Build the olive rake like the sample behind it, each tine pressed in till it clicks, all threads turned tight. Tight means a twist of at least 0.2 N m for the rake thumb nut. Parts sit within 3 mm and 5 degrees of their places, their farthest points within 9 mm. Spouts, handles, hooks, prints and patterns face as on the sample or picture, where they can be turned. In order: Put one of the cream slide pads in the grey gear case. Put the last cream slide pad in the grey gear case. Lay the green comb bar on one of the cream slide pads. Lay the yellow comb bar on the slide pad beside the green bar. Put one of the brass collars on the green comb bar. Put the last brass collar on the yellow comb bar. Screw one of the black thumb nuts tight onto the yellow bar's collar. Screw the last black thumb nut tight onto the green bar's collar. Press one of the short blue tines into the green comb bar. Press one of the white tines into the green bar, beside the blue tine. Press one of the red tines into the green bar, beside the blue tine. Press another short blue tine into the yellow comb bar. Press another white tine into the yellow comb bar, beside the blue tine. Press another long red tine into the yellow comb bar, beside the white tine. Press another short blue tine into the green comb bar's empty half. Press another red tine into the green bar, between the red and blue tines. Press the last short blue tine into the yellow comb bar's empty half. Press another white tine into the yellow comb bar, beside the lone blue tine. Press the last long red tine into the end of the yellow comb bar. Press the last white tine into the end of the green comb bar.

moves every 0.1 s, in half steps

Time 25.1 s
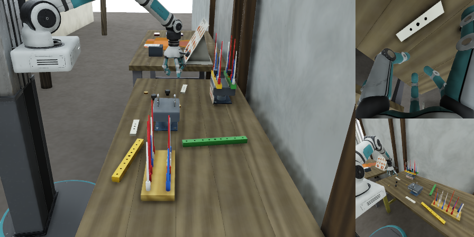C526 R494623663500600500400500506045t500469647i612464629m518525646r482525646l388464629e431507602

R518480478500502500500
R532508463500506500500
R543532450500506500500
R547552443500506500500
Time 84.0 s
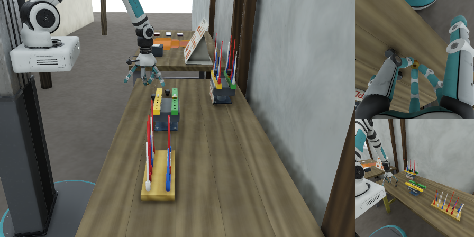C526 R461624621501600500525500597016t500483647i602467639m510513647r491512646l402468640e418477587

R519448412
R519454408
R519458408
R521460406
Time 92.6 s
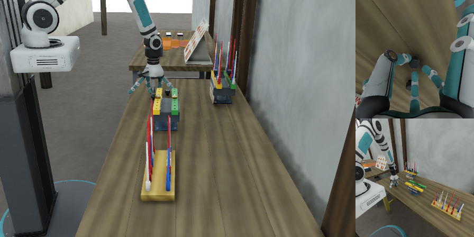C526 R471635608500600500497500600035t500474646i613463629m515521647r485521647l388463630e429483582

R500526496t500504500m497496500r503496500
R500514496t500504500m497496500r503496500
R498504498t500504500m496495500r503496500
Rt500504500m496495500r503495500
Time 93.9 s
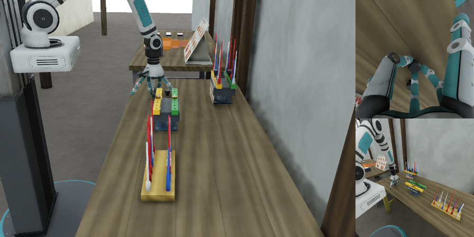C526 R471633608500600500496500600023t500479647i603467638m511515647r489516646l397467638e428481581

R502422480500472500500i499500501
R504422463500466500500i501500499l504501502
R507432447500464500500l504501503
R508442435500464500500
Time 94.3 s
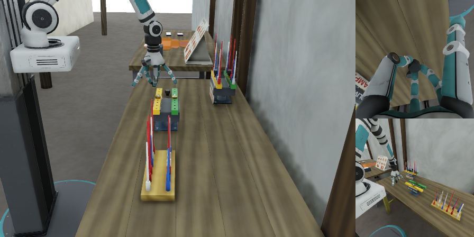C526 R472619602500600501476499597023t500479647i601467639m511515647r489516646l402468640e420471572

R509450427498464500500
R510460421498462500500
R510466419500462500500l499500499
R510470417500464500500
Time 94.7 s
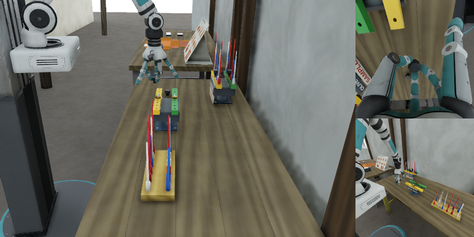C526 R474609586500600500449500586023t500479647i599468641m511515647r489516646l404469642e416464562

R510476415498464500500
R510480415498464500500l501500500
R510480415500464500500
R509482413500464500500
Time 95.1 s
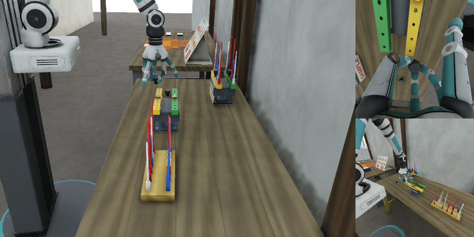C526 R477604567500600500428500569023t500479647i599468641m511515647r489516646l404469641e413462553

R511482412500464500500
R511482412498462500500
R510484415498464498500
R508488419500466498500
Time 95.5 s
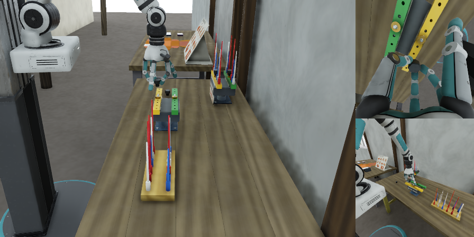C526 R480600546500600500410500544023t500479647i599468641m511515647r489516646l404469642e412461546

R509494429500470500500
R507508453498480500500
R502518478498490500500
R499514492
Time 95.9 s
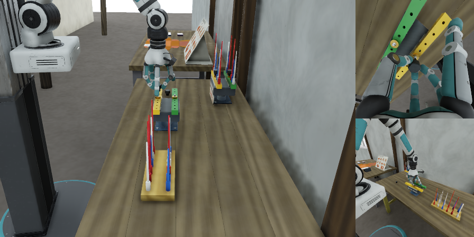C526 R481601535499600500404499529023t500479647i599468641m511515647r489516646l404469642e415462542

hold
hold
hold
hold
R496504500
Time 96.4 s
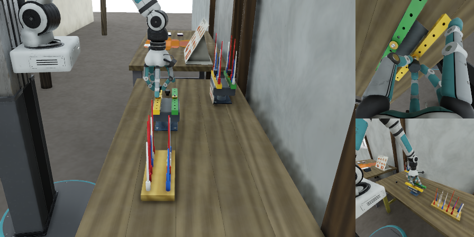C526 R481602535500600500404500529023t500479647i599468641m511515647r489516646l404469642e415462541

R494508501
R494506501
R498506498
R498508498
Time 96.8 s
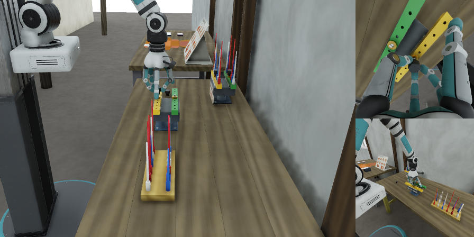C526 R481604535500600500404500529023t500479647i599468641m511515647r489516646l404469642e416463541

R498510498
R498506500
hold
hold
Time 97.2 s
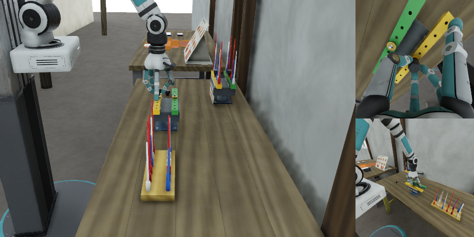C526 R481605535500600500404500529023t500479647i599468641m511515647r489516646l404469642e417463541

R498498498500528500500
R498498498500560500500t500506497r502497499l501501501
R498498498500584498500
R498498498500598498500l502501501
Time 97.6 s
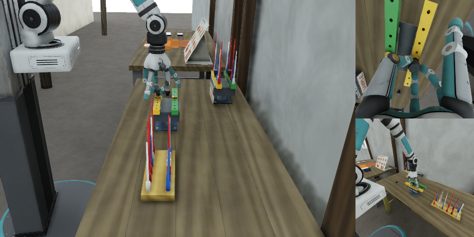C526 R481605535500600500429500570023t500479646i599468641m511515647r488516647l405469642e417463541

R498498498500602500500i503499498r502497498
R498498498500604500500
R498498498500604500500
R498498498500604500500
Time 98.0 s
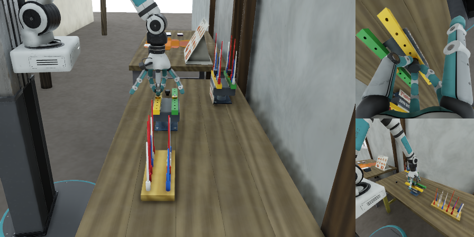C526 R481605535500600500500500600023t500480646i601467639m511515647r488516647l407470643e417463541

R498498498500604500500
R498498498500604500500
R498498498500604500500
R498498498500604500500
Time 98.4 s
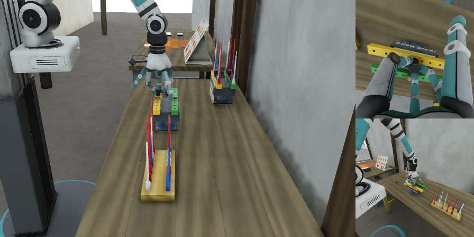C526 R481605535500600500571500570024t500480646i602467639m511515647r488517647l407470643e417463541

R498498498500602498500
R498498498500602498500
R496496498500604500500
R498496498500604500500t500504498m496496497r503495498
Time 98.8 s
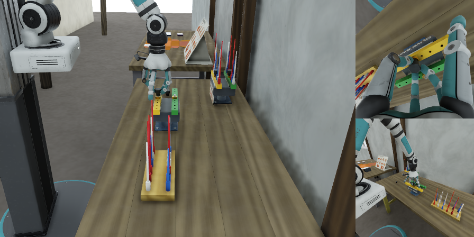C526 R481605535500600499600500500024t500481646i602467639m512516647r489518647l407470643e417463541

R498498498500604500500
R498498498500604500500
R498496498500604498500
R498496498500604498500
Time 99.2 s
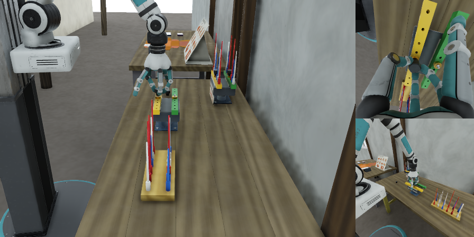C526 R481605535500600499570499429024t500480646i602467639m512516647r489517647l407470643e417463541

R498496498500604500500
R498496498502602500500
R498496500500602498500
R498496500500604498500
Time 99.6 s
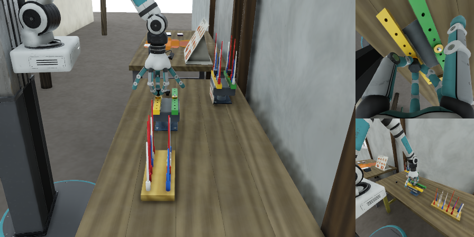C526 R481605535500600499509499400024t500480646i602467639m512515647r489517647l407470643e417464541

R498496498500604498500m494496497r501494497
R498496498500604500500
R498496500500604500500
R498496500500604498500
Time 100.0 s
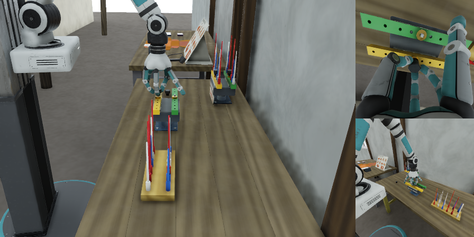C526 R481605535500600499428499430023t500480646i602467639m512515647r488516647l407470643e417464541

R498496500500602498500
R498496500500594500500
R500496500500580500500
R500496500500552500500
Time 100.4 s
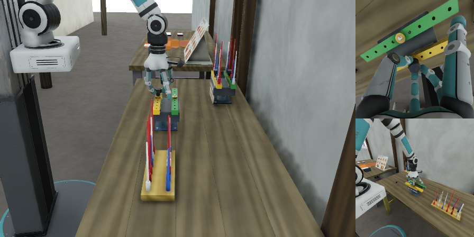C526 R481605535500600499401499488023t500480646i602467639m511516647r488516647l407470643e417464541

hold
hold
R498496498500496498500m495497498r502496498
R498496498502488500500t500502499m498499499r501498499
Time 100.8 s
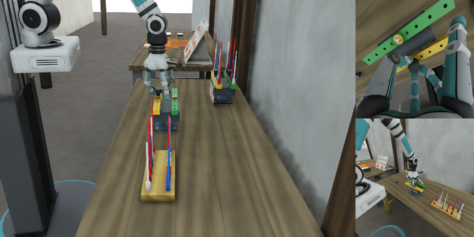C526 R481605535500600500401500490024t500480646i602467639m511516647r488516647l407470643e417464541

R498496500502466500500t500499500m501500500r501500500
R500496500500440500500m501500500r500501500
R498496500500418500500t500499500m501500500
R498498498500404500500t500499500m501500500
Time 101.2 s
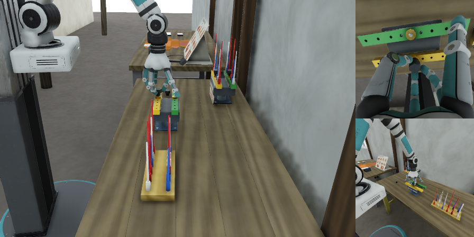C526 R481605535500600500413500451027t500478646i602467639m512518648r487517647l407470643e417463541

R498498498500398500500t500498499m502501499r499502499
R498498498500398500500t500497500m503502499r498503500
R498500500500398500500t500498500i503499498m503503499l495498497
R498500498500398500500i506498495l489496493
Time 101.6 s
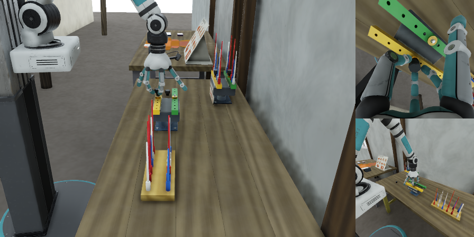C526 R481605535500600499472499404032t500476646i602467639m514519646r486520647l406470642e417463541

R498498498500398500500i508497493m501501500l488496492
R498498498500398500500t500499501l489497492
R498498500500396500500i507498494l492497494
R498498500500396500500i507498494l494498495
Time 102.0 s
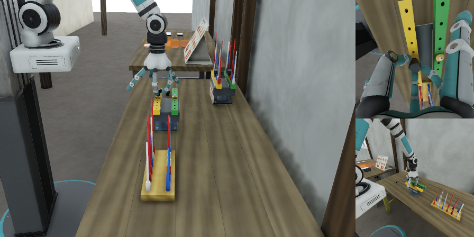C526 R481605535500600499556499417034t500475647i608465634m515520646r486520647l391465632e417463541

R500498498500398500500i507498494l496498496
R500498498500398500500i504499496l497499498
R498500498500398502500
R498500498500398502500i502499498
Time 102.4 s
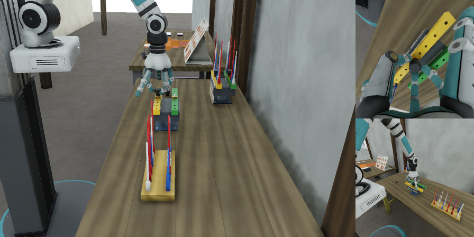C526 R481605535500600500598500481034t500475647i611464631m515520646r486520647l387463629e417463541

R498498500500398500500
R498498500500398500500
R498498498500398500500i501500499
R498498498500398500500
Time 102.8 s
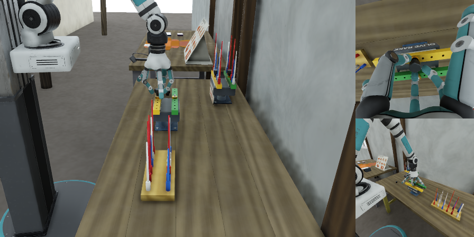C526 R481605535500600500583500555034t500475647i613463629m515520646r486520647l387463629e417463541

R498498498500398500500
R498498500500396500500
R500498500500396500500
R500498500500398500500
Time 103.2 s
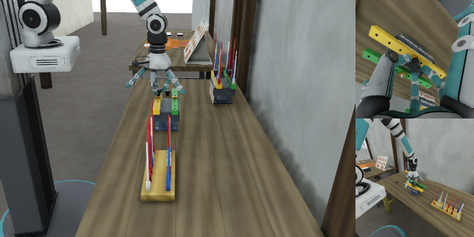C526 R481605535500600500529500596034t500475647i613464629m515520646r486520647l387463629e417463541

R498500498500398500500
R498500498500398500500
R498498498500398500500
R498498500500398500500
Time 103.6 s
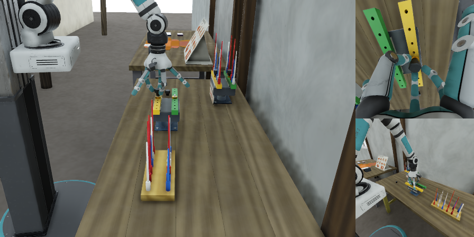C526 R481605535500600500445500584034t500475647i613464629m515520646r486520647l387463629e417463541

R498498500500398500500
R498498498500408500500
R498498498500422500500
R498498498500450500500
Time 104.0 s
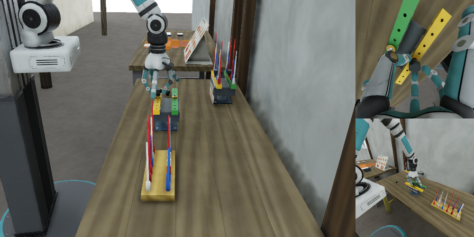C526 R481605535500600500406500534034t500475647i613464629m515520646r486520647l387463629e417463541

R498498498500480500500
hold
hold
R498500500502496500500t500503500m498499500r502497500
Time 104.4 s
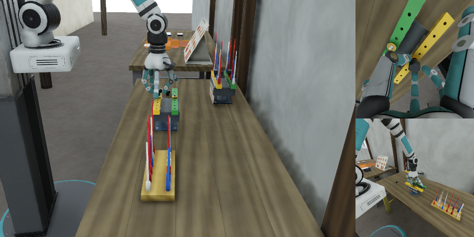C526 R481605535500600500405500530034t500475647i613464629m515520646r486520647l387463629e417463541

R498500500502494500500t500506500m497496500r503495500
R500498498500496500500r503495500
Rt500506500m497496500r504495500
R498498500t500500499m497496500r501499499
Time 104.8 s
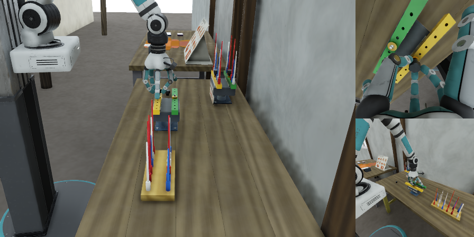C526 R481605535500600500404500527026t500479648i613464629m513517647r488517648l387463629e417464541

R498498500500504500500t500504498i499500501m499498499r503496498
R498500498500530500500t500507496i496501504m497496497r504494496l504501503
R498500498500560500500t500508496i494502505m497497497l506502505
R498498498500582500500t500507497i493502506r503494497l506502505
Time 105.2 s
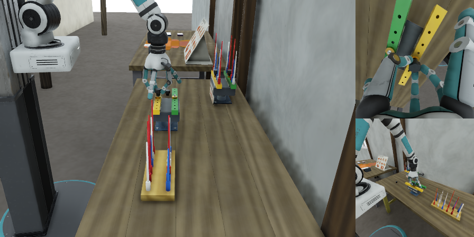C526 R481605535499600500412500548024t500480647i610465632m512516646r489517647l391464632e417464541

R498498498500596500500i494502505l506502505
R498498498500602500500i494502505l506502505
R498498500500604500500i494502504l506502504
R498498500500604500500i497501502r502494497l506502504
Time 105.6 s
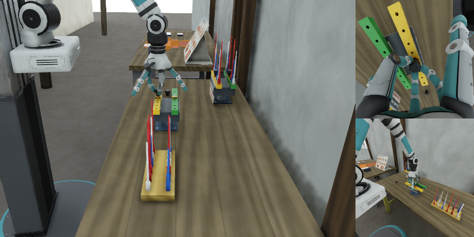C526 R481605535500600500479500598024t500480647i601467639m512516646r489517647l399467638e417464541

R498498498500604500500i498500501l506502504
R498498498500604500500i497501502l507502504
R498498500500604500500
R498498500500604500500
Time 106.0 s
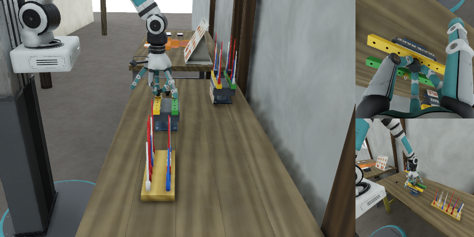C526 R481605535500600500546500589024t500480647i599468640m512516646r488517647l405469642e417463541

R500498498500604500500
R500498498500604500500
R498498498500604500500
R498498498500604500500
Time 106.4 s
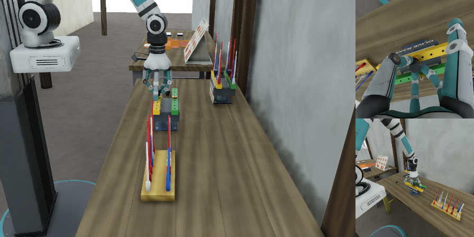C526 R481605535500600500598500520024t500480647i598468641m513516646r489517647l406469643e417463541

R498498498500604500500
R498498498500604500500
R498498498500604500500
R500498498500604500500
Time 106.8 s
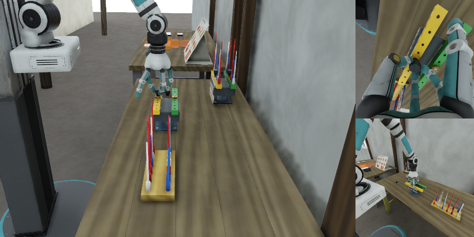C526 R481605535500600500588500453024t500480647i598468641m513516646r489517647l406469643e417463541

R498498498500604500500i499500501m496497498r501493497
R498498498500604500500
R498498498500604500500i500500499
R498498498500604500500i503499498
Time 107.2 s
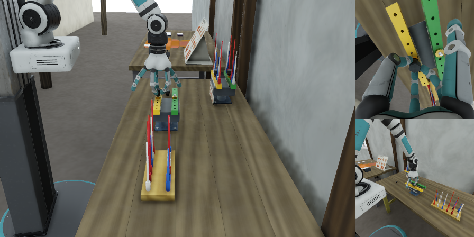C526 R481605535499600500519500402024t500480647i597469642m512516646r488516647l406469643e417464541

R498498498500604498500i502499499
R498498498500604498500i499500501
R498498498500604500500i501500499
R498498498500604500500
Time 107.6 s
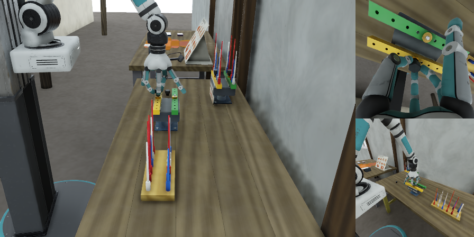C526 R481605535500600500443500418024t500480647i598468641m512516646r488516647l406469643e417464541

R498498498500604500500
R498498500500602500500
R498498500500594500500
R498498498500580500500
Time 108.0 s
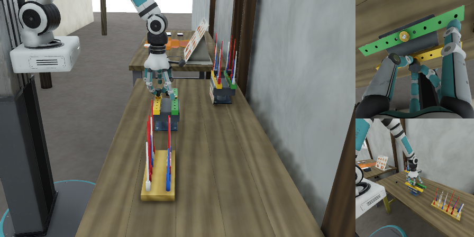C526 R481605535500600500403500477024t500480647i597469642m512517646r488516647l406469643e417464541

R498498498500552500500
hold
hold
R498498500500496500500t500506497m498497499r502494498
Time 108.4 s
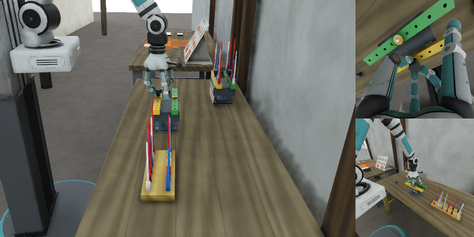C526 R481605535500600500400500492024t500480647i597469642m512517646r488516647l406469643e417464541

R498498500500488500500t500503499i502499499m499499499r501498499
R498498500500464500500t500499500i501500500m500500499r500501500
R498500500500440500500m501500500
R498500498500418500500t500499500m501500500r500501500
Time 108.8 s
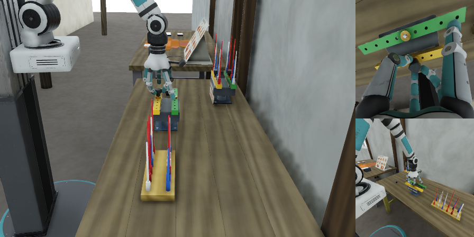C526 R481605535500600500409500459027t500479647i596469642m512518646r487517647l406469643e417464541

R498498498500404500500t500499500m501500500r499501500
R498498498500400500500t500497500i503499498m501502500r498502500l498499499
R498498500500398500500t500496500m502503500r497504500
R498498498500398500500i504498497m501502500r498503500l497499498
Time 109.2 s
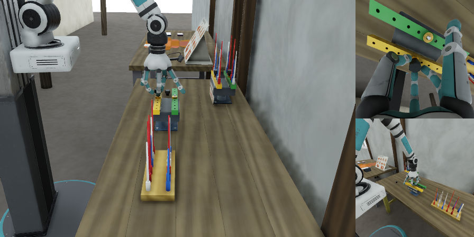C526 R481605535500600499462499407033t500475647i597469642m514520646r485520647l405469642e417464541

R500498498500398500500i509497493m501501500l490497494
R500498498502396500500t500500499i508497494l488497492
R498498500502396500500i512496490r501500499l488497491
R498500498500398500500l492497493
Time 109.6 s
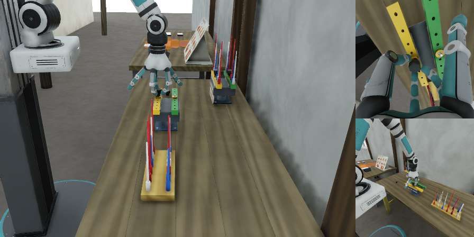C526 R481605535500600500539500408034t500475647i604466637m514520646r485520647l392465634e417464541

R498500498500398500500i507498494l494498495
R498498500500398500500i504498496
R498498500500398500500
R498498498500398500500i503499497
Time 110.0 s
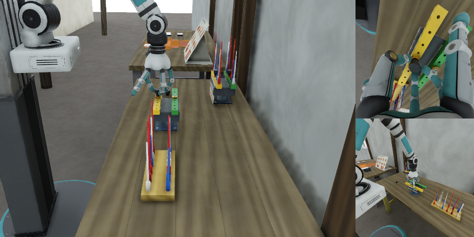C526 R481605535500600500592500462034t500475646i605466636m514520646r485520646l388463630e417464541

R500498498500398500500
R500498498500398500500l500500499
R498498500500398500500
R498498500500398500500l499500499
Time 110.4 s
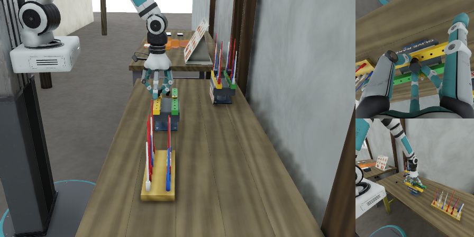C526 R481605535500600500596500528034t500475646i604466637m514520646r485520646l388464630e417464541

R498500500500396500500
R498500498500396500500
R498498498500398500500
R498498498500398500500
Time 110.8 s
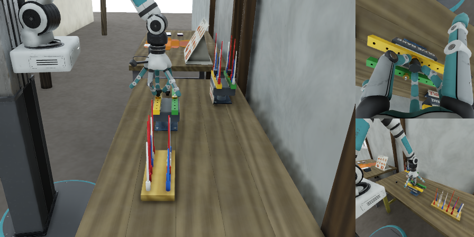C526 R481605535500600500539500592034t500475646i604466637m514520646r485520646l387464629e417464541

R498498498500398500500
R498498500500398500500
R500498500500398500500
R500498498500398500500
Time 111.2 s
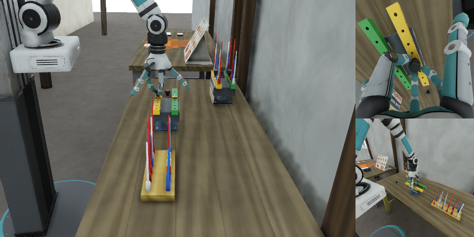C526 R481605535500600500463500593034t500475646i604466637m514520646r485520646l387464629e417464541

R498500498500398500500
R498498498502398500500
R498498500502406500500
R498498498500422500500
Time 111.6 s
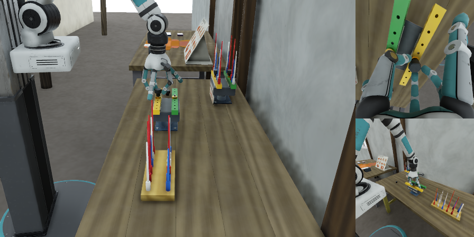C526 R481605535500600500410499544034t500475646i604466637m514520646r485520646l387464629e417464541

R498500498500450500500
R498498500500480500500
hold
hold
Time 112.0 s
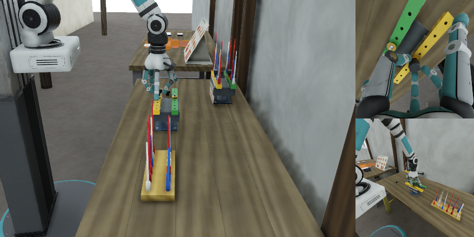C526 R481605535499600500405499530034t500475646i604466637m514520646r485520646l387464629e417464541

R498500498500496498500i509497492
R498500498500494498500t500504500m498497500r502497500
R498498498500496500500t500505500m498496500
Ri504499496m498496500r502496500
